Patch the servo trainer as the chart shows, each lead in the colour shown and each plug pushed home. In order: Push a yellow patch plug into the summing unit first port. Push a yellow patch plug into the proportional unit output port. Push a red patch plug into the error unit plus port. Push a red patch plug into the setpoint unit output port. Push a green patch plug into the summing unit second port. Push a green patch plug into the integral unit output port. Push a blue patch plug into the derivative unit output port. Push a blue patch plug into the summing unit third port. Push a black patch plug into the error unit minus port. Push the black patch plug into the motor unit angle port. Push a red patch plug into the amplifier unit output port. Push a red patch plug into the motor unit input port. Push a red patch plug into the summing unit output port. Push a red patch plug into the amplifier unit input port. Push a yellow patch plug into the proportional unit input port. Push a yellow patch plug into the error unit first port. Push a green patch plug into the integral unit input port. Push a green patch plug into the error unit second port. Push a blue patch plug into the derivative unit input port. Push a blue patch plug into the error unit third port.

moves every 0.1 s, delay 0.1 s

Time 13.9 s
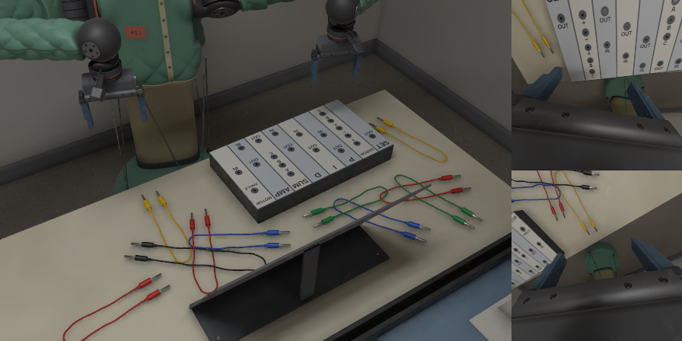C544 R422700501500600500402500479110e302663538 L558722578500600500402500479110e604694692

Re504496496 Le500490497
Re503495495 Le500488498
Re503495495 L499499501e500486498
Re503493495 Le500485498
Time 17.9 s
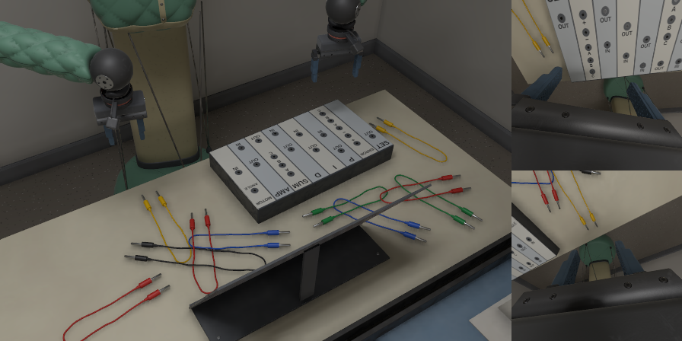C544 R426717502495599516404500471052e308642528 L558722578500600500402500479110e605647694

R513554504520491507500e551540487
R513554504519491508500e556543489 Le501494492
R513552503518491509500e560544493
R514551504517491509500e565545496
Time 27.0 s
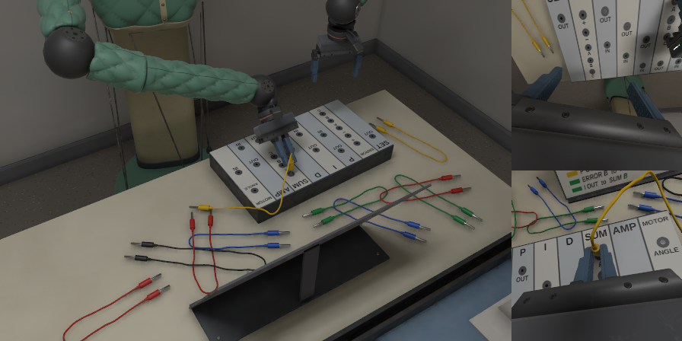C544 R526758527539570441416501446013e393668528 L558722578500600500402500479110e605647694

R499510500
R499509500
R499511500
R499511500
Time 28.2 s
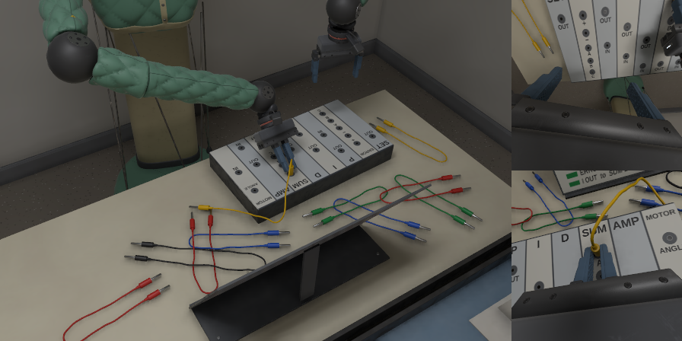C544 R527763527539570440416501446013e394671528 L558722578500600500402500479110e605647694

hold
R498497501500500500516
hold
hold
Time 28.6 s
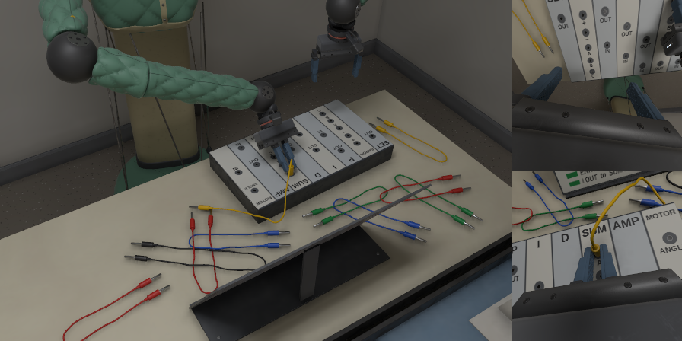C544 R527763527540570440416501446013e394671528 L558722578500600500402500479110e605647694

hold
hold
hold
R495487507 L499499501500500500460
R491473513 L499498501500500500460
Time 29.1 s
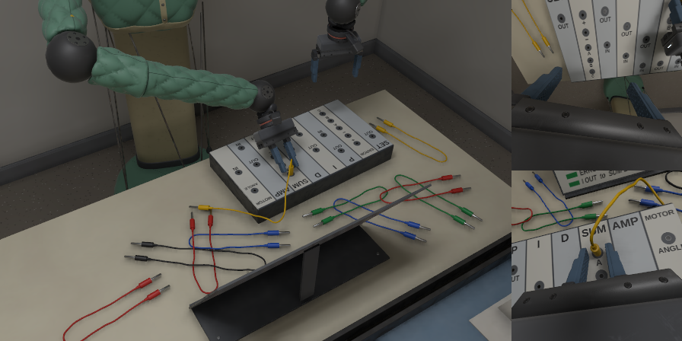C544 R526763527539570440416501446029e394671528 L558722578500600500402500479110e605647694

R488459517 L498498501500500500460
R484454519501500501500 L496498500500500500460
R469459517505500504500 L488500492501498500460e501489474
R455468516509501506500e467479490 L479503482503495500462e502483458
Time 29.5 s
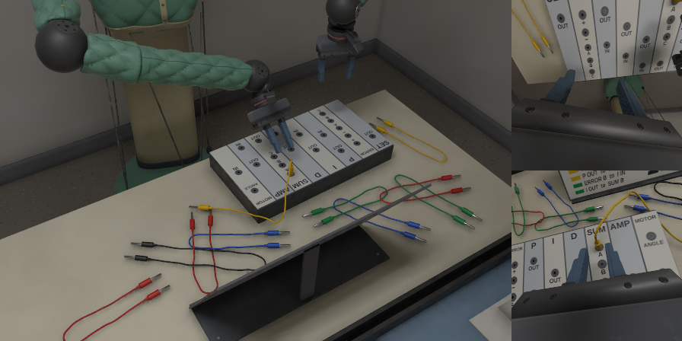C544 R521747534539570441416501446029e390661526 L557722578500600500402500479067e605647693

R449478513510501506500 L470507473506492500500e500479439
R447483512510500506500 L465507468508488501500e496478429
R446485512510500507500 L462507466509486502500e491477426
R444485514510501508500 L459508465510484503500e486481423
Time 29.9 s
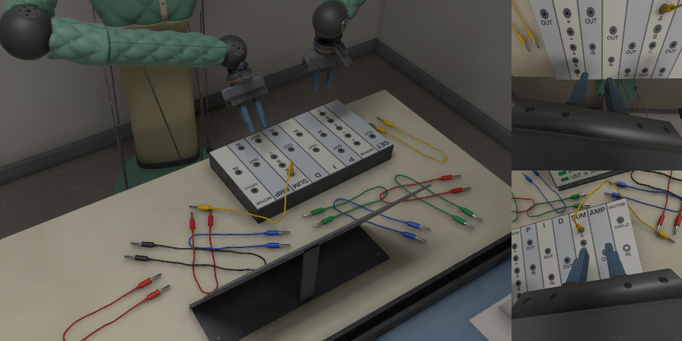C544 R501737540533581451416502446029e372651522 L546725567498600509406501467029e604638670

R441485516510501508500 L456509463510483505500e480485420
R441486516511500507500 L456509462510483505500e477492424
R445488514510500507500 L456509462509483506500e476500431
R450489512509500507500 L456510462509483506500e475506437
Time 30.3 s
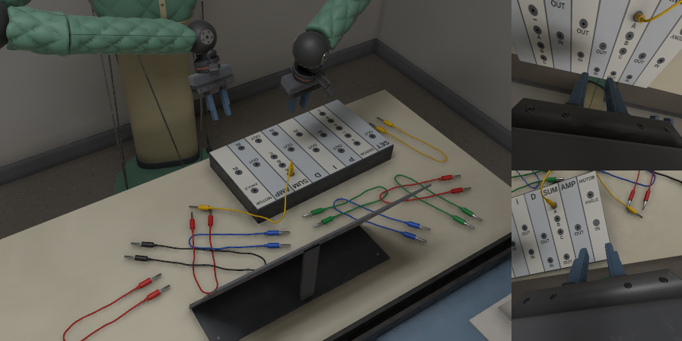C544 R479731545524589462415500447029e352644520 L530729553490597522415503447029e597631638

R458490511507501505500 L457512461509483507500e474511441
R466492508504501503500 L456513461508483508500e474517446
R479495505 L457513462507483509500e474520451
R492498503 L458513462507483509500e474524455
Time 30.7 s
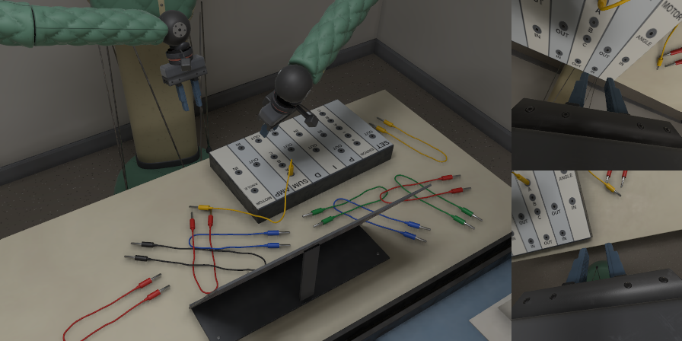C544 R458727550517595473415500447029e336639522 L508735533472591532434506425029e586634614

R498499502 L457516461506483509500e474529458
L457518462505483510500e474534461
L461524465505483511500e476538467
L466531470504484511500e479544474
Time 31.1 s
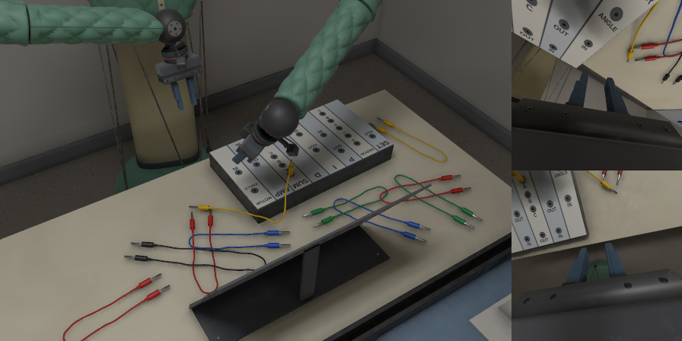C544 R456726551516595473415500447029e335639522 L491742518455583532451507413029e576644597

L472536478503485510500e484546483
L480540486502486509500e488545490
L487536493501490506500e490538494
L490531499500494503500e489531492
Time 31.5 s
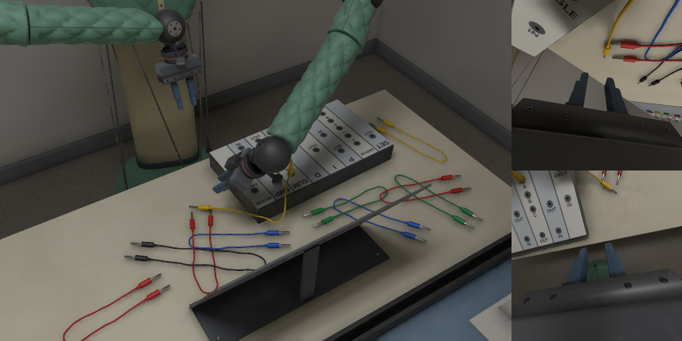C544 R456726551516595473415500447029e335638522 L476758505434571524473508404029e569660590

L494517501
L497506501
hold
L500498501
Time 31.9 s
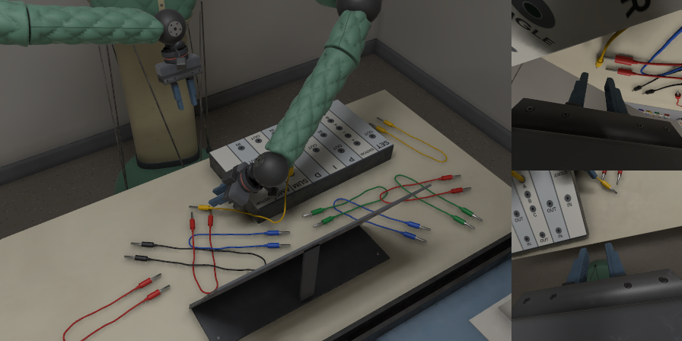C544 R456727551516595473415500447029e335639522 L474768504431569521478507403029e568667589

hold
hold
L499498501
L498497502
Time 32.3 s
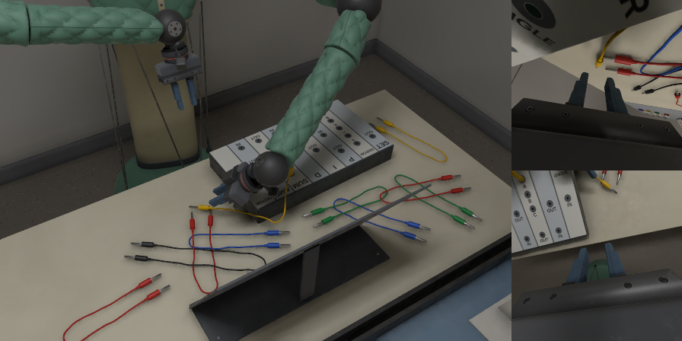C544 R456727551516595473415500447029e335639522 L474768504431570521478507403029e568667589

hold
L499498501
hold
hold
L491508502499499494491
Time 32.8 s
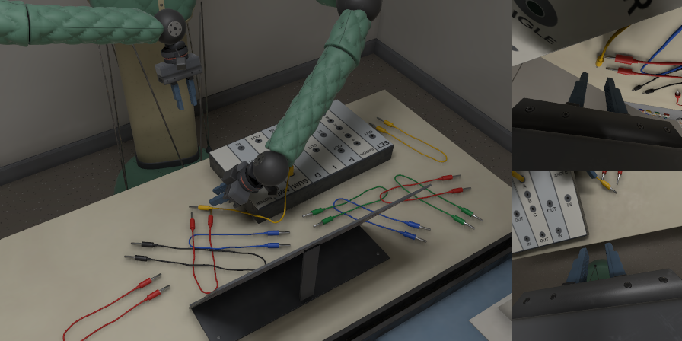C544 R456727551516595473415500447029e335639522 L474767505431570521478507403029e568667589

L484517503497499488500
L483520503497499489500
L487519503498499493500e483501484
L491514504499499496500
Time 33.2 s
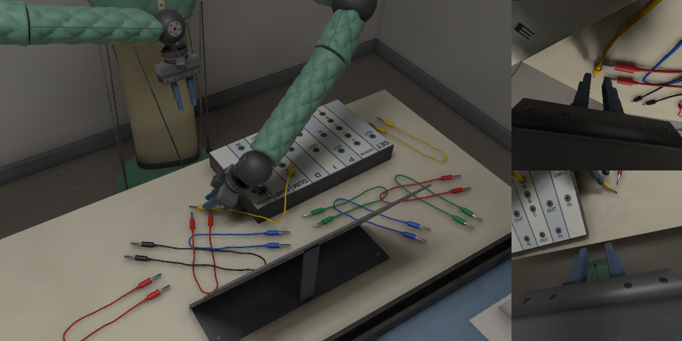C544 R456727551516595473415500447029e335639522 L468775505441579517481507402020e564664585

L494508503
L497504502
hold
hold
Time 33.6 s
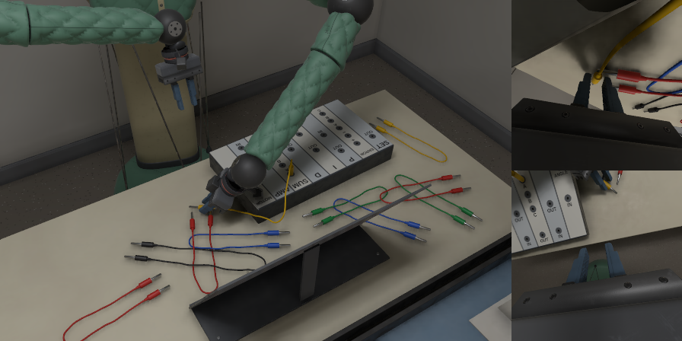C544 R456727551516595473415500447029e335639522 L466779506442580516481507402020e561664582

L499498501500500500480
hold
hold
hold
